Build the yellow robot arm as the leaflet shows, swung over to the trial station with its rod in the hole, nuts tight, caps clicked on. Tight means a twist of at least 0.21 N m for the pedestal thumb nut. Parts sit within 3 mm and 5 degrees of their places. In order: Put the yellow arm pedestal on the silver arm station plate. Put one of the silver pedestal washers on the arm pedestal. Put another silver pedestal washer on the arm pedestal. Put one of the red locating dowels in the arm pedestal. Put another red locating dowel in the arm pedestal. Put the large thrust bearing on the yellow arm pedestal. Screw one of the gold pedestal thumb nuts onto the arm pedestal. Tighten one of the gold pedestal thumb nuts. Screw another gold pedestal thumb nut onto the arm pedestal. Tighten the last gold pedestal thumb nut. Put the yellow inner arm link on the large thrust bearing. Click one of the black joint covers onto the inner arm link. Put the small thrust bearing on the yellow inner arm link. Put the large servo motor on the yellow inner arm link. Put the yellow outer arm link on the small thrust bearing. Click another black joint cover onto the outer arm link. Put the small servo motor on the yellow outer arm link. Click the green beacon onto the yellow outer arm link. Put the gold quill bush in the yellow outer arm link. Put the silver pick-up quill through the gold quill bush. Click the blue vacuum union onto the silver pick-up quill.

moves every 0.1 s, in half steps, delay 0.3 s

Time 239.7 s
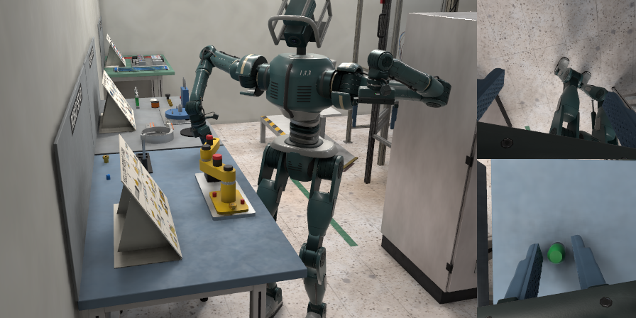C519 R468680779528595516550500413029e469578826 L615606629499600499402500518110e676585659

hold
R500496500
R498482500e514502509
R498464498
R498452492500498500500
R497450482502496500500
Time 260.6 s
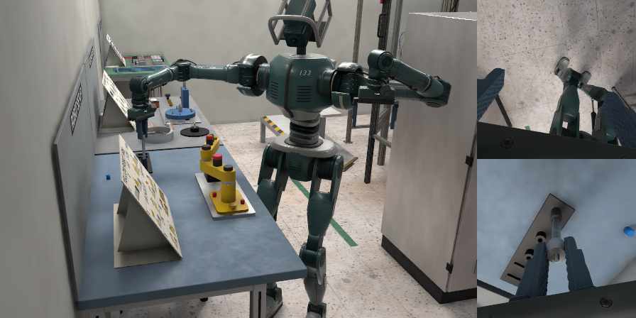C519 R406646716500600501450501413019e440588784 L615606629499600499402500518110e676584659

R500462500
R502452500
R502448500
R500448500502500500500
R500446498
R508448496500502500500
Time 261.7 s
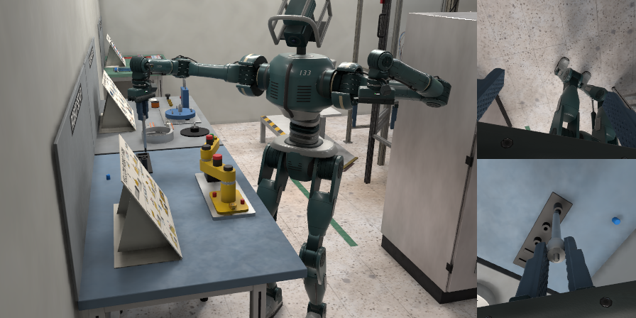C519 R409624715500600501447501415019e440585782 L615606629499600499402500518110e676584659

R595462470500524498500
R597462470500524498500
R597462470500526498500
R595460470500526500500
R595460470500524500500
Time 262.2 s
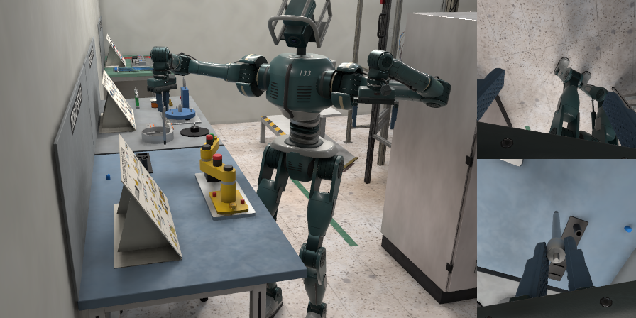C519 R433614708499600501431500427019e439581781 L615606629499600499402500518110e676585659

R597462468500524498500
R597462470500524498500
R595462470500524500500e506460444
R591468472500524500500e510458444
R583472474500522498500e514462443
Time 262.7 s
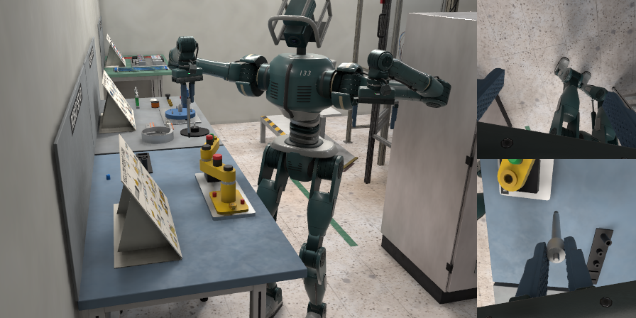C519 R458604700499600501416500445019e439575770 L615606629499600499402500518110e676585659

R563482479500516498500e512472457
R541490486500510500500
R520494493500506500500
hold
hold
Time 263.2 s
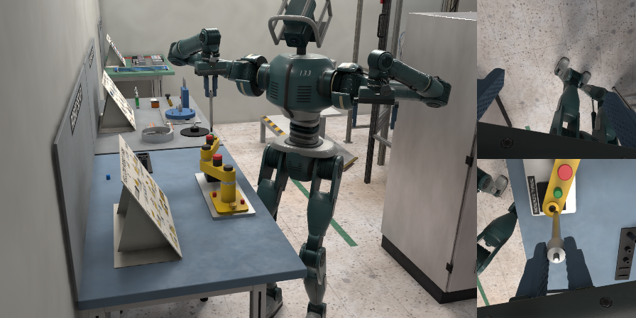C519 R479597694499600502408500461019e441566755 L616606629499600500402500518110e676585659

hold
R498508502498500498500
R496514504
R496516504
R498516502
R500520500
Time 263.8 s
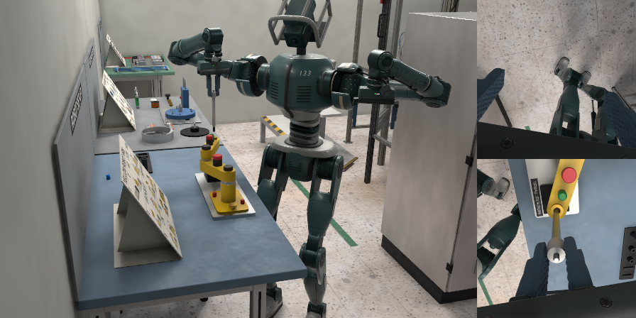C519 R481597693499600501407500463019e442565754 L616606629499600499402499518110e676585659

R500522500
R500522500
R500526500
R500542500
R502560500
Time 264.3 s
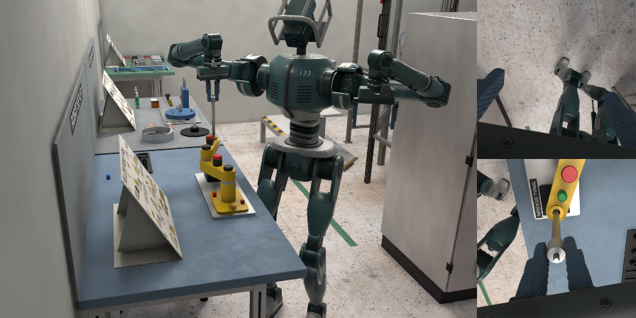C519 R480602694500600501407500463019e441567755 L615606629499600499402499518110e676585659

R502570502
R504568502
R504568502e496518504
R504570500e496522500
R502568500e496528498
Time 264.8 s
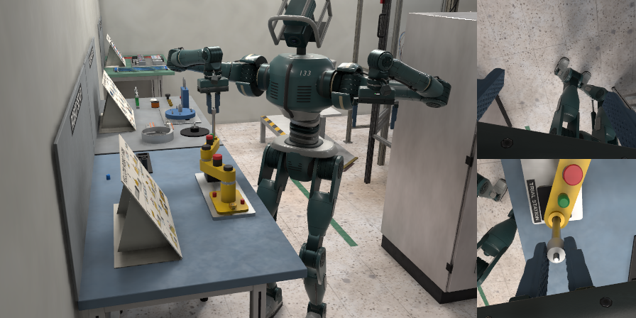C519 R481615694500600500407500463019e439573756 L615606629499600499402499518110e676585659

R500564500e496524500
R500544500
R502522502
hold
R500502500
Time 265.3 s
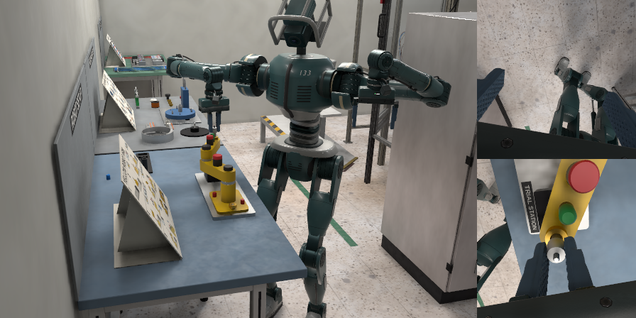C519 R481633694500600500407500463019e438580756 L615606629499600499402500518110e676585659

hold
hold
R500502500500500500511
hold
hold
hold
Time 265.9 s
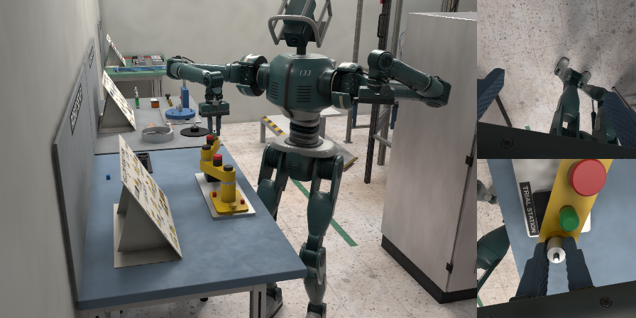C519 R481636694500600500407500463019e438581756 L616606629499600499402500518110e676584659

R500496500
R500480500
R500460500
R500450500
R498448500
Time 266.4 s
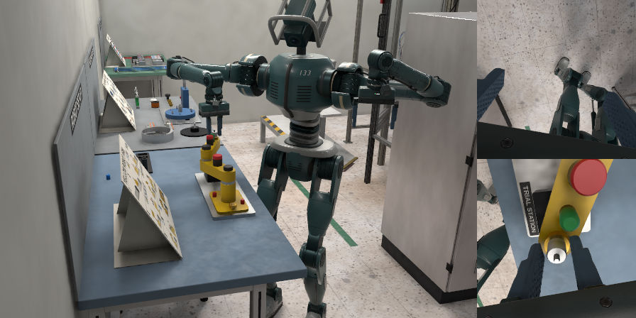C519 R481636694500600500407500463030e438581757 L615606629499600499402500518110e676584659

R484454501498504498500
R466468501496508498500
R440500503492514498500
R418530506488520497500
R404546506486524497500
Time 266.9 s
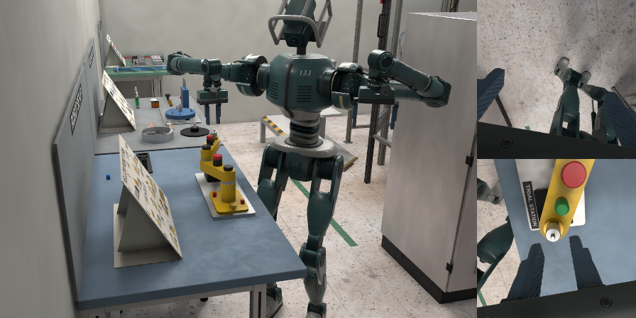C519 R479623694501600499406500465030e438577758 L616606629499600499402499518110e676584659

R400550506486526497500
R400550504486526499500
R400550504484526499500
R398550506484526501500
R398550506484526501500
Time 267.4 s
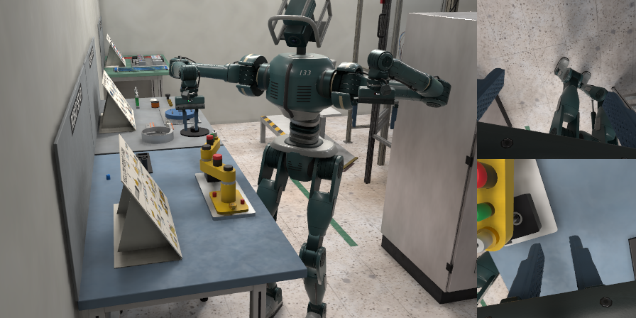C519 R456632695503599487401501484030e438584775 L615606629499600499402499518110e676584659

R398548504484524501500
R396548505484524503500
R398548506484526503500
R398548506484526503500
R398548504484526505500
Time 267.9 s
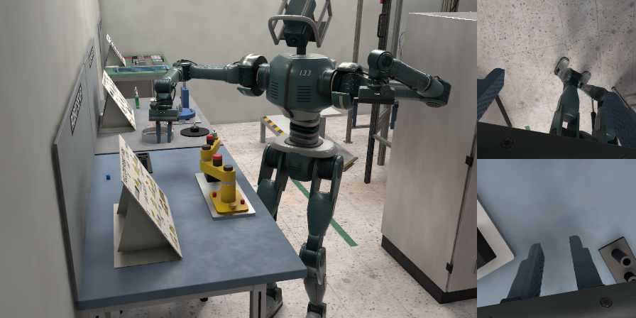C519 R428646696499596473400501508030e440588786 L615606629499600499402499518110e676584659

R398548502484524505500e495504486
R398548504484524507500e493506480
R396548505484526507500e493510472
R400546502486526507500
R408540502486522507500
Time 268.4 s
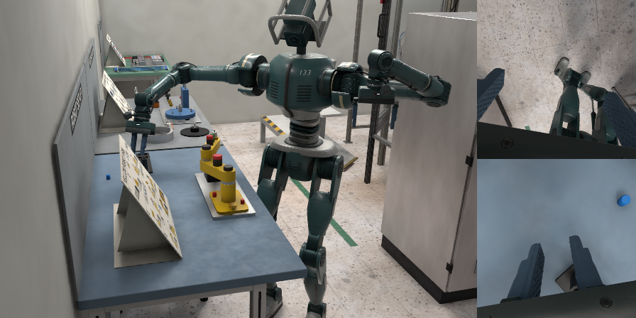C519 R401659698489592461405501530030e441591786 L615606629499600499402500518110e676584660

R428532503490518506500
R452522502492512504500
R478510497496506502500
hold
R500500496
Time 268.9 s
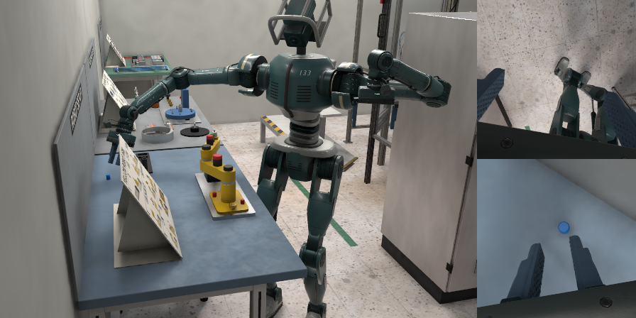C519 R378670700476586455413501549030e439595777 L615606629499600499402499518110e676584659

hold
R498502498
R494516490
R489532480
R487540475
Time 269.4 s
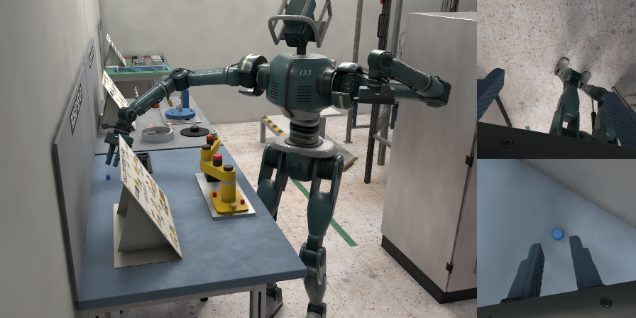C519 R376671699475585455413501550030e438596775 L615606629499600499402500518110e676584659

R487538477
R489532482
R491524488500500502500
R496512492
hold
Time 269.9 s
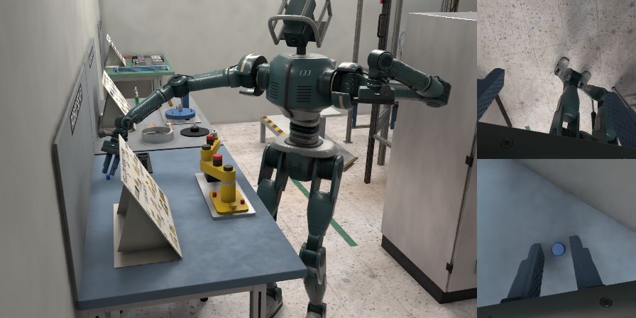C519 R373680694475586455413501550030e438601767 L615606629499600499402500518110e676584659

R500500500
hold
R500500500500500500470
R500500500
hold
hold
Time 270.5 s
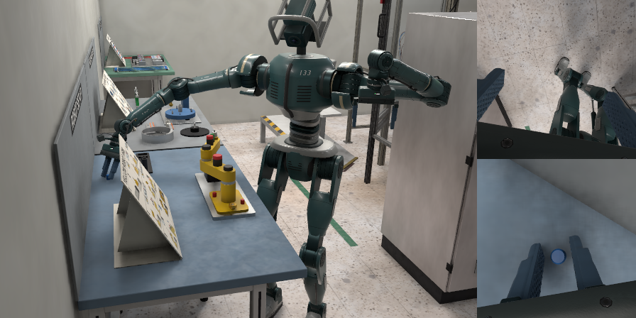C519 R372682693474585455413500550030e439604763 L615606629499600499402500518110e676584659

R500498500
R500482500
R502464500
R508454500500498500500
R518452499500494500500
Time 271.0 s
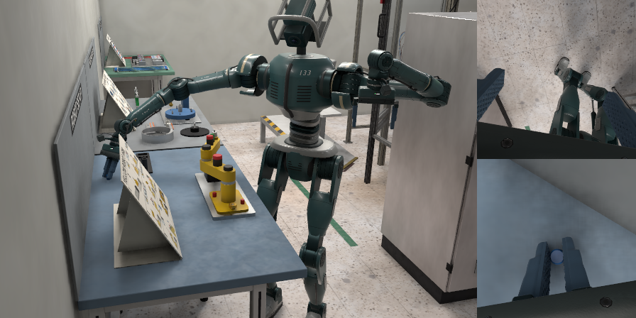C519 R372682693474585455413500550015e439604763 L615606629499600499402500518110e676584659

R542452498500488498500
R568454497500480498500
R586454496498474500500
R598454498500470500500
R600454496500470498500
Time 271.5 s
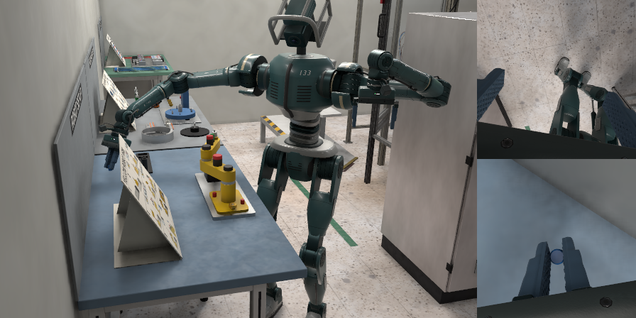C519 R377670693476585454411500546015e438597771 L615606629499600499402500518110e676584659

R600454496500468498500
R602456496500468498500
R602456496500468498500
R602454496500468500500
R600454496500470500500
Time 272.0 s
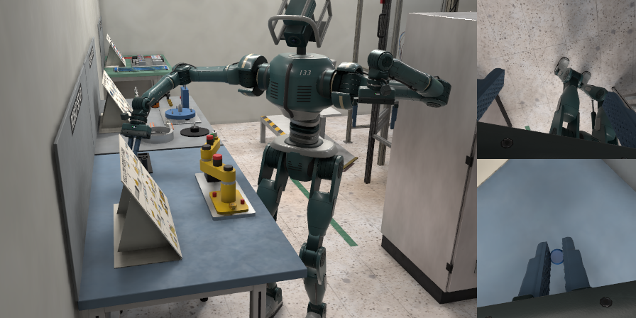C519 R402658692489585449402500521015e441592786 L615606629499600500402500518110e676584659

R602454498500470498500
R602454498500468498500
R602454498500468498500
R602454498500468498500
R602456498500468500500
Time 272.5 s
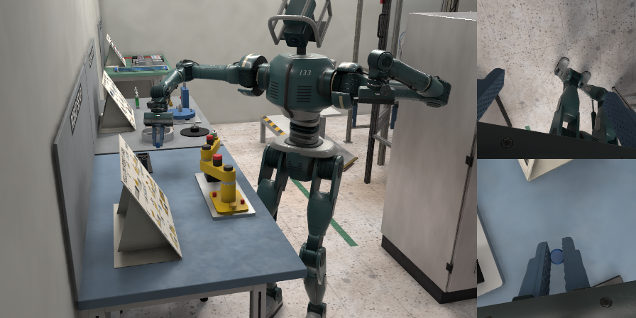C519 R429645692503585447400500494015e444590794 L615606629499600499402500518110e676584659

R600456498500468500500
R600454498500470498500
R600454498502470498500
R598460498502470500500e489486470 Le500502500
R588466500500472500500
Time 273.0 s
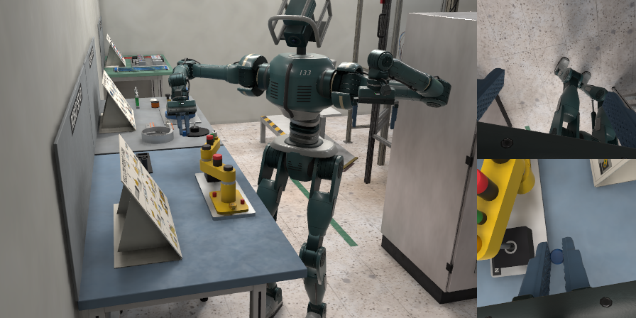C519 R456633692518585450406499465015e444589795 L615606629499600499402500518110e676584659

R566474499500478498500
R546484500500486498500
R524492501
hold
hold
